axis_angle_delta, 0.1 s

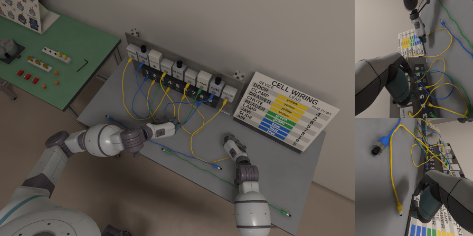R 832 -320 47, 77 -15 -62, 25 97 7, 6, tips 24 39 133, 26 77 136, 8 55 92. L 706 32 219, 73 29 -62, -42 91 -6, 10, tips 24 -37 133, 26 -80 135, 9 -54 92. Base. Camera 300 -236 1279, 37 20 -91, 46 -89 0

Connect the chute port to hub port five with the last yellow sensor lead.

right position: -0.4 -0.7 0.0; rotation: -0.02 -0.07 -1.00 9.5; gripper: 0.6; thumb: 0.0 0.0 0.0; index: 0.0 0.0 0.0; middle: 0.0 0.0 0.0
left position: 0.0 0.0 0.0; thumb: 0.0 0.0 0.0; index: 0.0 0.0 0.0; middle: 0.0 0.0 0.0
base: 0.0 0.0 0.0
